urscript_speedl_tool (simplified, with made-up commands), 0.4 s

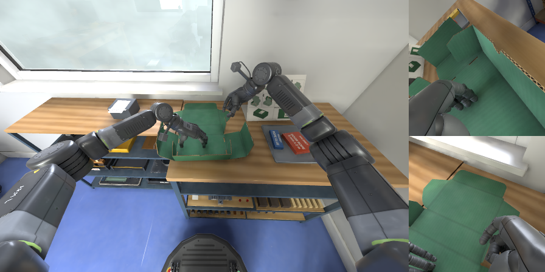R 93 379 484, -44 82 -36, -14 34 93, 36, tips 15 11 112, 15 82 113, 6 43 75, -10 41 67, -21 39 59. L -53 505 407, 1 100 6, -100 1 0, 90, tips 17 8 124, 21 -98 125, 4 -97 124, -12 -99 122, -28 -99 105. Base. Head 0 42. Camera 520, 0 73 68, 100 0 0

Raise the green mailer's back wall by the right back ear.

right: speedl(in_tool([0.031, 0.027, -0.003, -0.07, 0.34, 0.59]), a=5)
right: rq_move(159)
right: set_thumb([0.000, 0.000, 0.000])
right: set_index([0.000, 0.000, 0.000])
right: set_middle([0.000, 0.000, 0.000])
right: set_ring([0.000, 0.000, 0.000])
right: set_little([0.000, 0.000, 0.000])
left: speedl(in_tool([0.000, 0.000, 0.000, 0.00, 0.00, 0.00]), a=5)
left: rq_move(23)
left: set_thumb([0.000, 0.000, 0.000])
left: set_index([0.000, 0.000, 0.000])
left: set_middle([0.000, 0.000, 0.000])
left: set_ring([0.000, 0.000, 0.000])
left: set_little([0.000, 0.000, 0.000])
set_base([0.000, 0.000, 0.000])
set_head([0.00, 0.00])
